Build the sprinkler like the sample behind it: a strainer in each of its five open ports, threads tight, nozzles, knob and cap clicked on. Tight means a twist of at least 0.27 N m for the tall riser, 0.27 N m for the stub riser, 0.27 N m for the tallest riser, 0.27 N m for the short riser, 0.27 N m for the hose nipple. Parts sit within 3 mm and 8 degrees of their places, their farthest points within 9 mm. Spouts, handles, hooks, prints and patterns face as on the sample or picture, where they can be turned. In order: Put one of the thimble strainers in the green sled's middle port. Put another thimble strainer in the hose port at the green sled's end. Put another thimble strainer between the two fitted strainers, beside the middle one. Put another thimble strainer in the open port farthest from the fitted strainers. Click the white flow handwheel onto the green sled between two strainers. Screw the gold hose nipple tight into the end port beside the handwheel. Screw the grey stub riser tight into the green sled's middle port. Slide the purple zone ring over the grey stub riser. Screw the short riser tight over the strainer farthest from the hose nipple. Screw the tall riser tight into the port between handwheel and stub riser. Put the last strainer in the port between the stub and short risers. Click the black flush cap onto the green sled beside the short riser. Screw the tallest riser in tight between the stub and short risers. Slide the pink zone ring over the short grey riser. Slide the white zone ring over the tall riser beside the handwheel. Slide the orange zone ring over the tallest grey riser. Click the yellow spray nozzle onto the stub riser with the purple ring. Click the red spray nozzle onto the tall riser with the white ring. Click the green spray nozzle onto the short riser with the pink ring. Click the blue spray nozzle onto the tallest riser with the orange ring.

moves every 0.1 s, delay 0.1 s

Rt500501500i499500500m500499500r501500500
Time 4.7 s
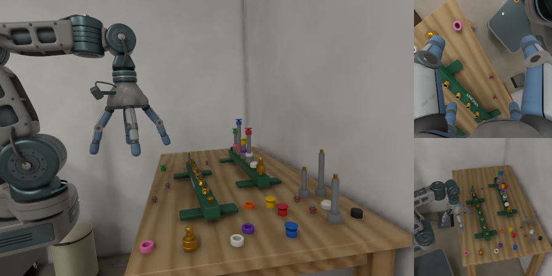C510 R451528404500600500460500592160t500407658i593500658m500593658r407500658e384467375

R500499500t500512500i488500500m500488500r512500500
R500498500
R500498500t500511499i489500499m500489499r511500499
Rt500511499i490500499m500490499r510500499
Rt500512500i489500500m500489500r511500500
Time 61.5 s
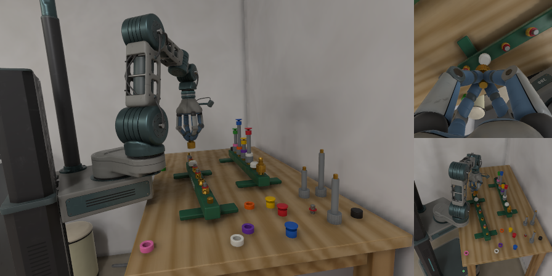C510 R482539497500600499413499451008t500488657i513500656m500515657r486500656e461453431

R491512535501484500500
R495517523501490500500e502508522
R498518510501495500500
R499512501
R500504500
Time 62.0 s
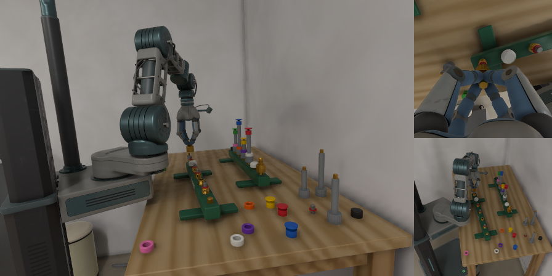C510 R480547508500600500422500437008t500488657i513500656m500515657r486500656e463456442

hold
hold
hold
hold
R500507500500492500500
R501514500500484500500t500528480i460501465r540501466
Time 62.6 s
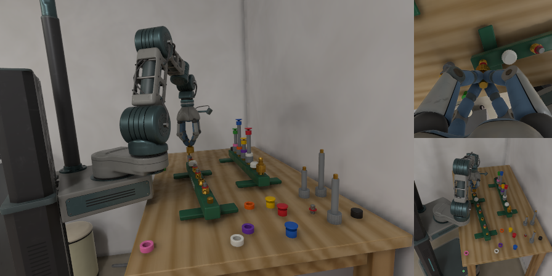C510 R480547508500600500422500437008t500488657i513500656m500515657r486500656e463456442

R501515501500481500500i460501465r540501466
R500512500500481500500i460501465r540501466
R500510500500481500500i460501465r540501466
R500509500500482500500t500528481i460501466m499456462r540501467
R500506500500489500500i460501465m499456462r540501466
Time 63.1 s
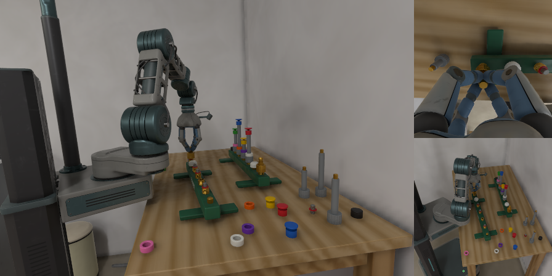C510 R480554508500600500447500415008t500488657i513500656m500515657r486500656e464457445

Ri460501465m499456462r540501466
Ri460501465m499456462r540501466
Ri460501465m499456462r540501466
R500502500500504500500i460501465m499456462r540501466
R500502500500523500500i460501465m499456462r540501466
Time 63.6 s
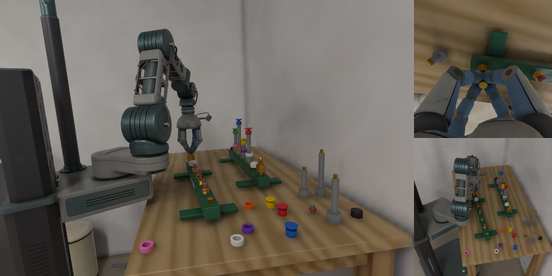C510 R480555508500600500456500410007t500488657i512500656m500515657r486500656e465457446

R500502500500544500500i460501465m499456462r540501466
R500502500500555499500i460501465m499456462r540502466
R499502500500557499500i460502465m499456462r540502466e497504499
R499502500500557500500i460502465m499456462r540502466
R499502500500557500500i460502465m499456462r540502466
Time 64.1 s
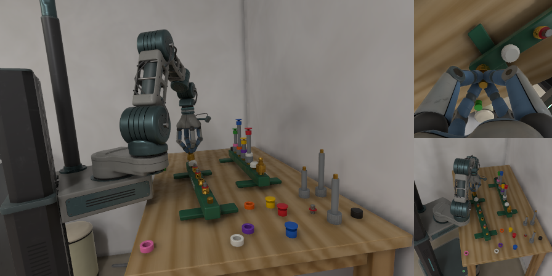C510 R480555508500600500403500474007t500488657i513500656m500515657r486500656e464458445

R499502500500557500500i460502465m499456462r540502466
R499501500500557500500i460502465m499456462r540502466
R499501501500556500500i460502465m499456462r540502466
R499501501500556500500i460502465m499456462r540502466e497504500
R500501501500557500500i460502465m499456462r540502466
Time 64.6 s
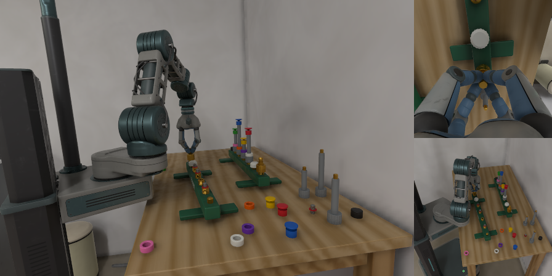C510 R479555507500600500429500570007t500488657i513500656m500515657r486500656e464458445

R500501501500557500500i460502465m499456462r540502466
R500501501500557500500i460502465m499456462r540502466
R500501501500557500500i460502465m499456462r540502466
R501501501500556500500i460502465m499456462r540502466e497505500
R501501501500556500500i460502465m499456462r540502466
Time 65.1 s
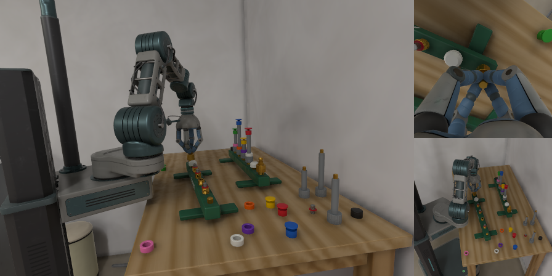C510 R479556507500600500526500597007t500488657i513500656m500515657r486500656e463459444

R501501501500557500500i460502465m499456462r540502466
R502501500500556500500i460502465m499456462r540502466
R502501500500556500500i460502465m499456462r540502466
R502501500500557500500i460502465m499456462r540502466
R502501499500557500500i460502465m499456462r540502466e497505499
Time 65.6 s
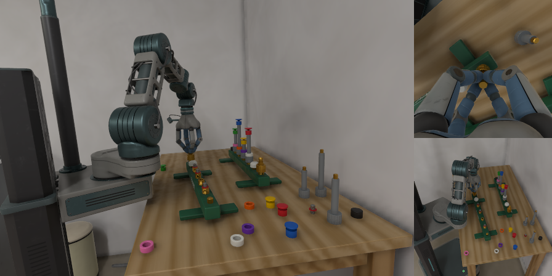C510 R479556508500600500597500526007t500488657i513500656m500515657r486500656e462461444

R502501499500556500500i460502465m499456462r540502466
R502500499500556500500i460502465m499456462r540502466
R502500498500556500500i460502465m499456461r540502466
R501500498500557500500i460502465m499456461r540502466
R501500498500557500500i460502465m499456461r540502466
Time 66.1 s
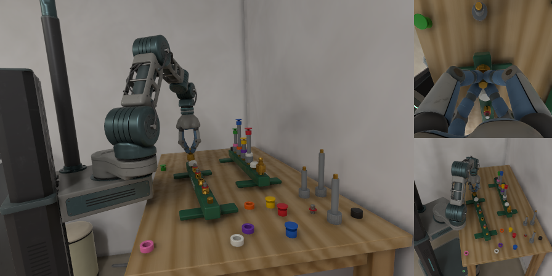C510 R479556508500600500571500430008t500488657i513500656m500515657r486500656e461462444

R500500498500556500500i460502465m499456462r540502466
R500500498500552500500t500522487i468502476m499464474r532502477
R500500498500533501500t500508496i488501493m500487493r512501494
Rt500499500i501500500m500501500r499500500
R500501498499502500500t500497500i503500500m500503500r497500500
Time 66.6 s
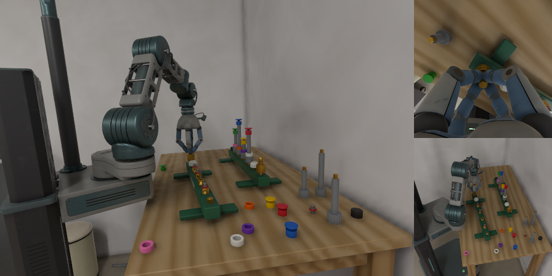C510 R480556508500600501497501400009t500487657i513500657m500515657r485500657e460463444

Rt500496500i504500500m500505500r495500500
Rt500492500i508500500m500507500r492500500
Rt500491499m500505500
Ri505500501r498500501
Rt500498500
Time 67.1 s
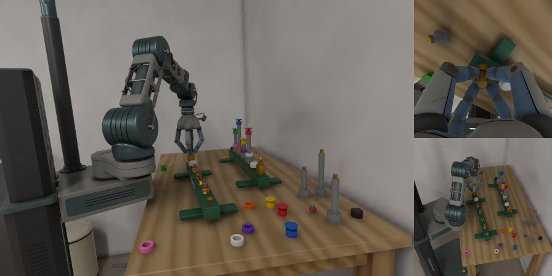C510 R479556507500600500497500400026t500477657i522500657m500522657r476500657e460463444

Rt500501501
hold
hold
hold
R500500500500477500500
R500500500500454500500
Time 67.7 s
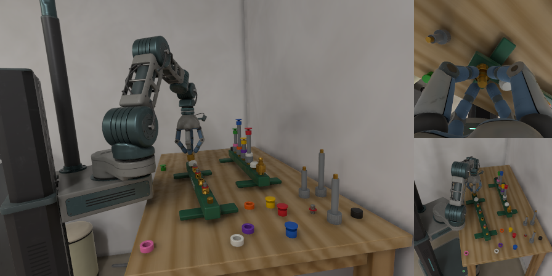C510 R479556507500600500497500400027t500477658i523500658m500523657r478500658e460463444

R500500501500446500500
R500499500500445500500
R500499500500445500500e501498499
R500500500500445500500
R500500500500445500500
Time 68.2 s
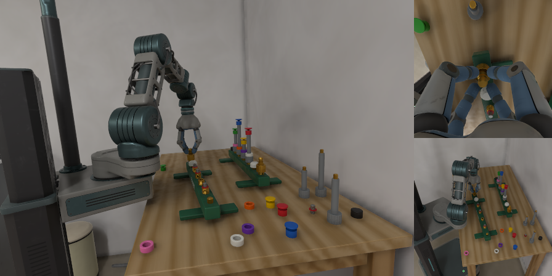C510 R479556508500600500580500440027t500477658i523500658m500523657r478500658e462461444

R500500500500445500500
R500500500500445500500
R500500500499445500500e500501501
R500500500499445500500
R500500500500445500500
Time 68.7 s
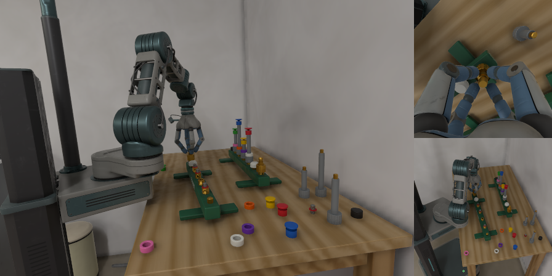C510 R479556508500600500592500538027t500477658i523500658m500523657r478500658e462460445

R500500500500445500500
R500500500500445500500
R500500500500445500500
R500500500499445500500
R500500500499445500500e500500501
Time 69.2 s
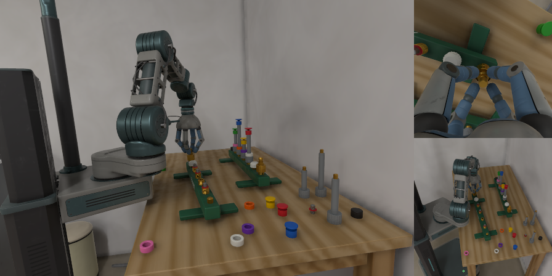C510 R479556508500600501514499599027t500477658i523500658m500523657r478500658e464459445

R500500500500445500500
R500500500500445500500
R500500501500445500500
R500500500500445500500
R499500499500445500500
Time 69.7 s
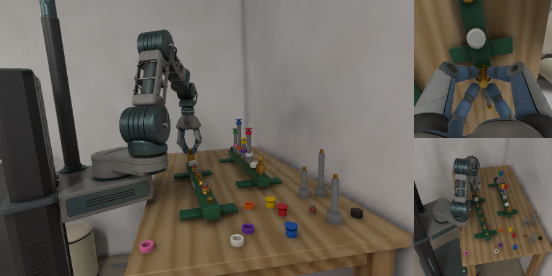C510 R480556508500600500422500562027t500477658i523500658m500523657r478500658e464458445

R500500500500445500500e499501500
R500500501500445500500
R500500499500445500500
R500500500500445500500t500506500i495500500m500495500r505500500
R500500500500445500500
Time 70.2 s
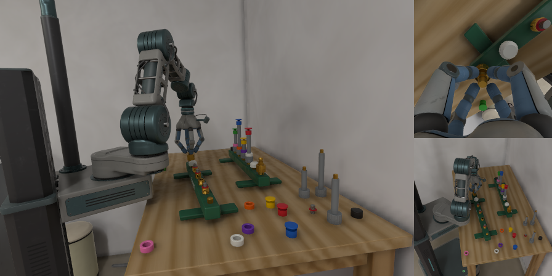C510 R479556508500600500407500464027t500477658i523500658m500523657r478500658e464457446

R500499500501449500500t500506500i494500500m500495500r505500500
R500500500501468500500t500506500i494500500m500495500r505500500
R500500500500492500500t500506500i494500500m500495500r505500500
R500500500500522500500t500501500i494500500m500495500r501500500
R500501499500545500500t500507496i490500495m500491495r510500495e498504499
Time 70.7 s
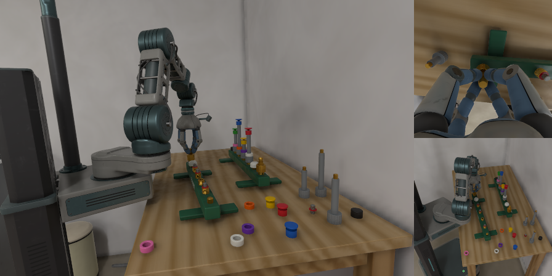C510 R479556508500600500447500415012t500485659i516500658m500516658r484500658e465456446

R500501499500554500500t500519488i473500482m500474482r527500482
R500501500500556500500t500529480i461500467m500461468r541500468
R500500500499556500500t500530478i458500464m500458465r543500464
R500500500500556500500i459500465m500459465
R500500500500556500500
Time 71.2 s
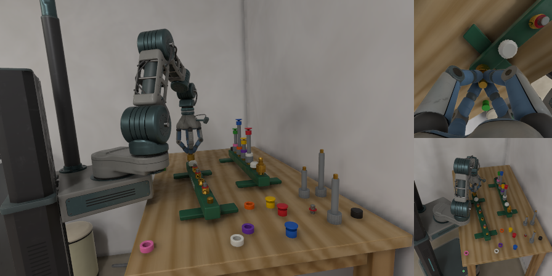C510 R479556508500600500401500490008t500487657i513500657m500514657r486500657e464457446

R500500500500555500500e498504499
R500499500500555500500
R500499500500556500500
R500500500500556500500
R500499500500556500500
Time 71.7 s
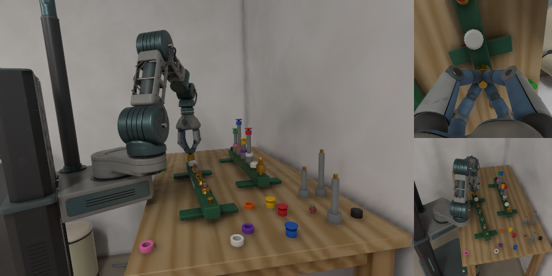C510 R479556508500600500450500587008t500487657i513500657m500514657r486500657e464458445

R500499500500555500500
R501499500500555500500e498504499
R501499500500556500500
R501499500500556500500
R501499500500556500500
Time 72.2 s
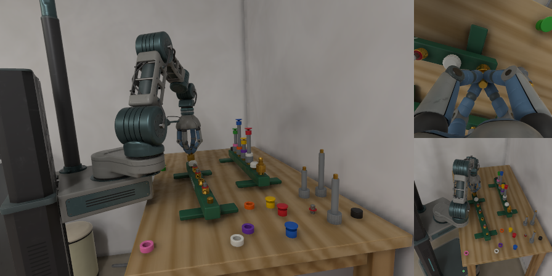C510 R479556508500600500540500591008t500487657i513500657m500514657r486500657e463460445

R501499500500556500500
R501499500500556500500
R501499499500555500500e497503497
R501499499500555500500
R501499499500556500500
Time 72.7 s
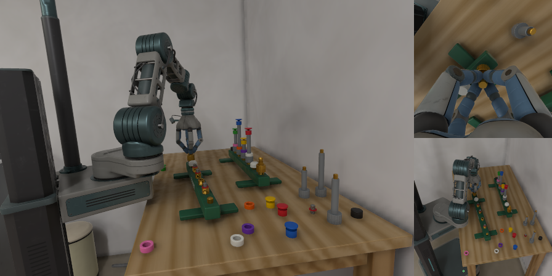C510 R479556508500600500599500511008t500487657i513500657m500514657r486500657e462460445

R501499499500556500500
R500499499500556499500
R500499499500556499500t500528480m499459465e496503498
R500499499500556500500
R500499499500555500500
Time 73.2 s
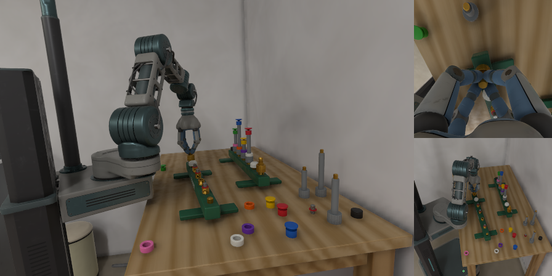C510 R479556508500600500559500419008t500487657i513500657m500514657r486500657e461461445

R500499499500551500500t500522486i467500475m499467476r534500475
R500499499500533500500t500508496i488500493m500488493r513500493
Rt500499500i501500500m500501500r499500500
Rt500497500i503500500m500503500r497500500
Rt500495500i505500500m500505500r495500500
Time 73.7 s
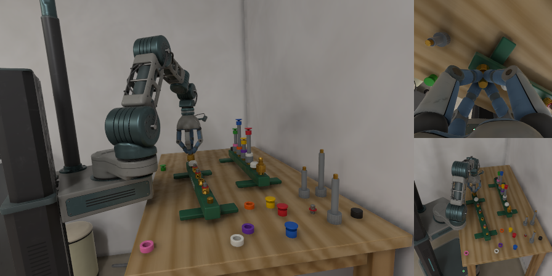C510 R479556508500600500492500400010t500486657i514500657m500515657r485500657e461462444

Rt500493500i508500500m500507500r493500500
Rt500493500i507500500m500505500
Rt500496500i504500500r497500500
Rt500499500
hold
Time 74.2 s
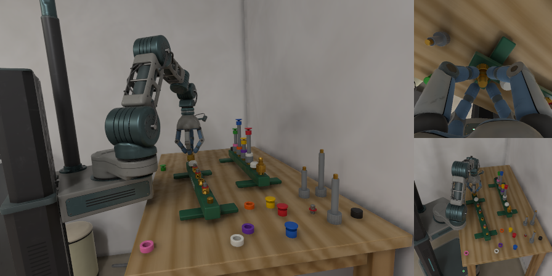C510 R479556508500600500493500400026t500477657i523500657m500522657r477500657e461462444

hold
R500500500500477500500e498502499
R500500500500454500500
R500500500500445500500
R501500500500445500500
R500500500500445500500
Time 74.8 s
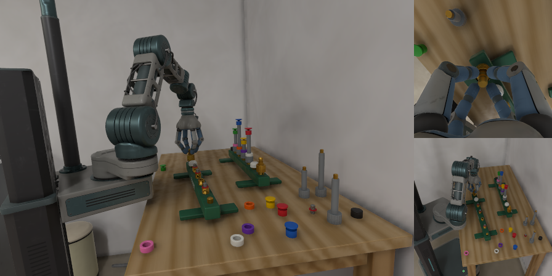C510 R479556508500600500555500416026t500477657i523500657m500522657r478500657e461462444

R499500500500444500500
R500500500500444500500e500500500
R500500500500445500500
R500499500500445500500
R500500500500444501500
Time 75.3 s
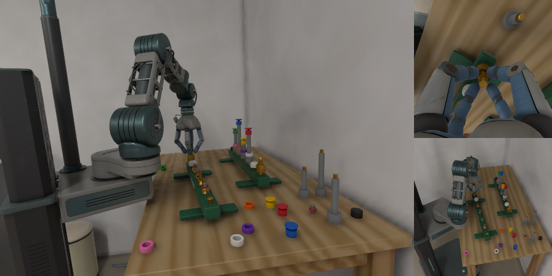C510 R479556508500600500600500505026t500477657i523500657m500522657r478500657e462461444

R500500500500444500500
R500500500500445500500
R500500500499445500500
R500500501500445500500e500501501
R500500500500445500500
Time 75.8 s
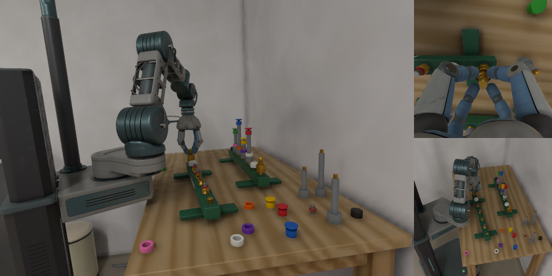C510 R479556508500600500546500589026t500477657i523500657m500522657r478500657e463459445

R500500499500444500500
R501500501500444500500
R500500500500445500500
R499500499500445500500
R500500500500444499500
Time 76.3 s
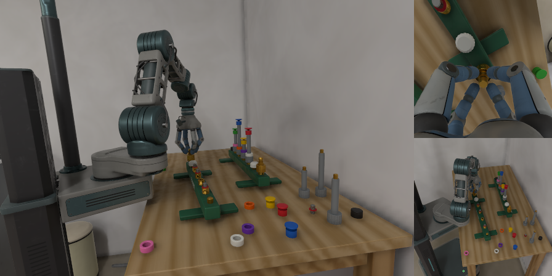C510 R479556508499600500446500584026t500477657i523500657m500522657r478500657e464458445

R500500501500444499500e498501500
R500500500500445500500
R499499499500445500500
R500500500500445500500
R500500500500444500500
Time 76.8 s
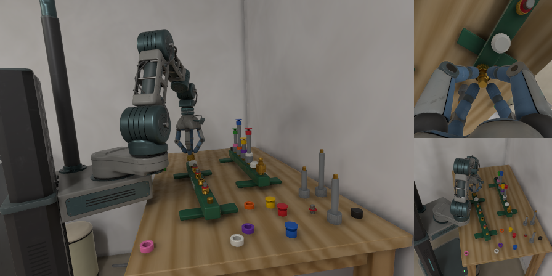C510 R479556508500600500400500495026t500477657i523500657m500522657r478500657e464458445

R500500500500444500500t500504500i495500500m500496500r505500500
R500500500500445500500
R500500500500449500500t500504500i495500500r505500500
R500500500500468500500t500504500i495500500m500496500r505500500
R500500500500492500500t500504500i495500500m500496500r505500500
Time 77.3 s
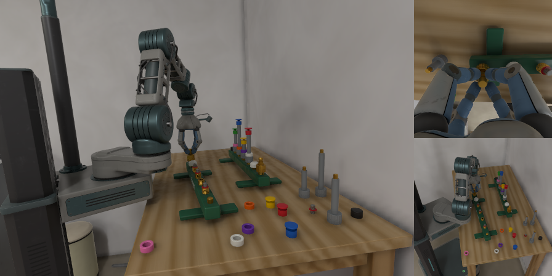C510 R479556508500600500448500414018t500482657i518500657m500519657r482500657e465456446

R500500500500521500500t500505500i495500500m500496500r505500500e498503498
R500500500500544499500t500499500i500500499m500496500r500500499
R500500499500554499500t500505497i490500495m500492496r510500495
R500501500500556500500t500517490i473500483m500475485r527500483
R501500500500556500500t500528482i460500470m500463471r541500469
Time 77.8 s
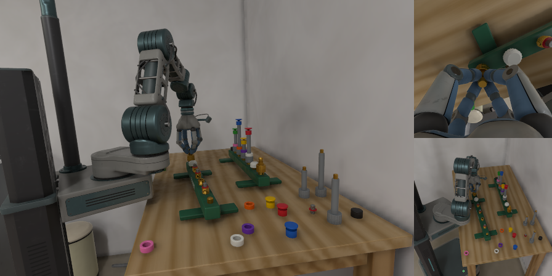C510 R479556508500600500409500459011t500484657i515500657m500514657r485500657e464457446

R501500500500556500500t500529480i458500465m500460466r543500464
R501500500500556500500e498504498
R501499500500556500500
R500499500500556500500
R501499500500555500500
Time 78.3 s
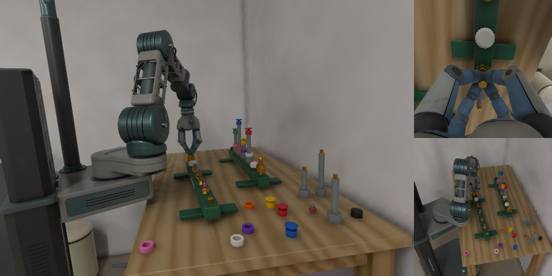C510 R479557508500600500419500559008t500486656i513500657m500513656r486500657e464458446

R501499500500555500500
R501499500500556500500
R501499499500556500500
R500499499500556500500e497504498
R500499499500556500500
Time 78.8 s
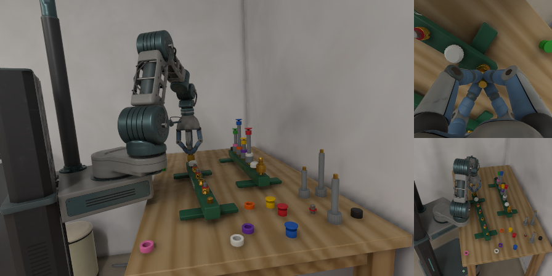C510 R479557508500600500521500598008t500486656i513500657m500513656r486500657e463459445

R500499499500555500500
R500499499500555500500
R500499499500556500500
R500499499500556501500
R500499499500555501500e498504498
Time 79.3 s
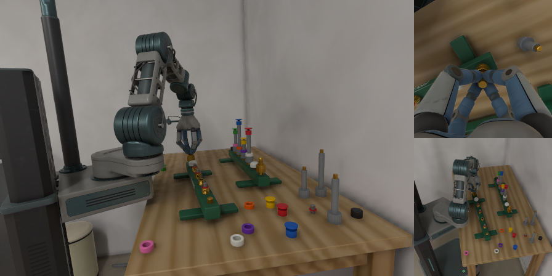C510 R479557508500600500591500541008t500486656i513500657m500513656r486500657e463460445

R500499499500555500500
R500499499500556500500
R500499499500556500500
R500499499500555500500
R500499500500555500500e496505498
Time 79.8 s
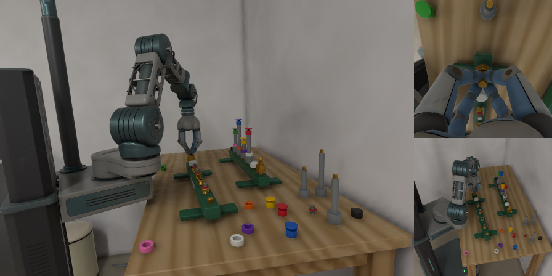C510 R479557508500600500575500433008t500486656i513500657m500513656r486500657e462461445

R500499500500556500500
R500499500500556499500
R500499500500552500500t500521486i467500476m499468476r534500475
R500499500501532500500t500508496i488500493m500488493r513500493
R500499500500511500500t500499500i501500500m500501500r499500500
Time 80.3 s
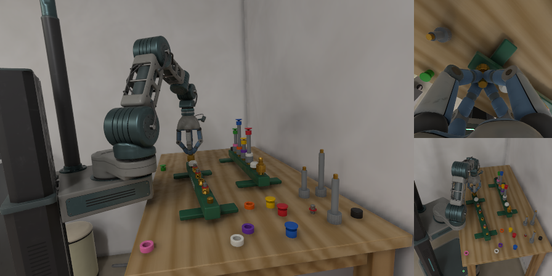C510 R479557508500600500496500400008t500486656i513500657m500513656r486500657e461463444

Rt500497500i503500500m500503500r497500500
R500499500500500500500t500495500i505500500m500505500r495500500
Rt500493500i507500500m500507500r493500500
Rt500495501r494500500
Rr497500500
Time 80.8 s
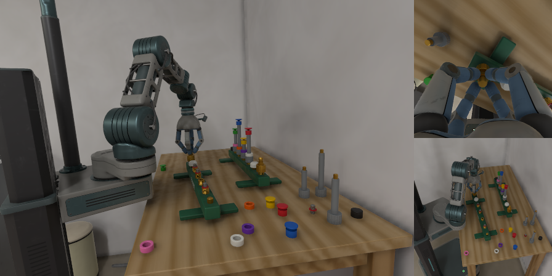C510 R479556508500600500492500400022t500479657i520500657m500520657r479500657e461463444

hold
hold
R500500500500477500500
R500500500500453500500
R500500500500445500500
R500500500500445500500e500499500
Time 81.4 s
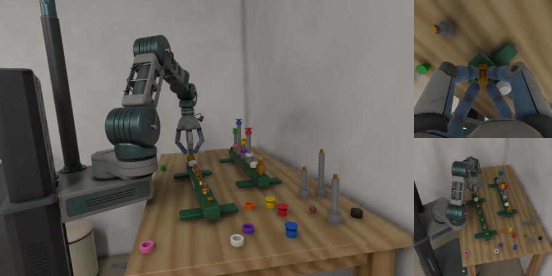C510 R479557508500600500526500404026t500477657i522500657m500523657r478500657e461462444

R500500500500445500500
R500500500500444500500
R500500500500444500500
R500500500500445500500
R500500500500445500500e501500500
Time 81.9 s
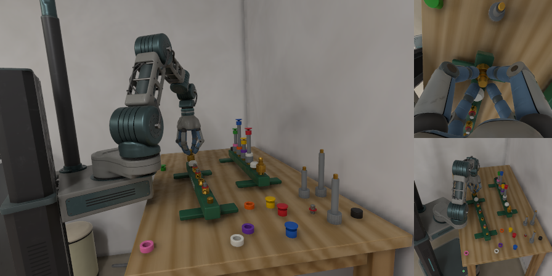C510 R479557508500600500597500474026t500477657i522500657m500523657r478500657e462460445

R500500500500444500500
R500500500500444500500
R500500500500445500500
R500500500500445500500
R500500500500445500500
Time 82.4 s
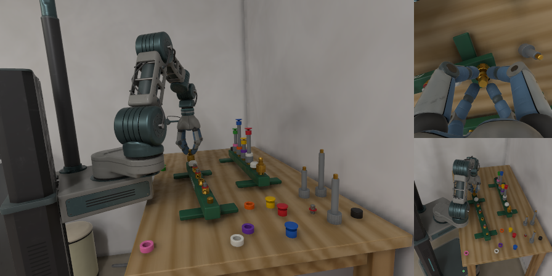C510 R479557508500600500571500571026t500477657i522500657m500523657r478500657e463459445

R500499500499445500500e500500501
R500500500499444500500
R500500500500444500500
R500500501500445500500
R500500500500445500500
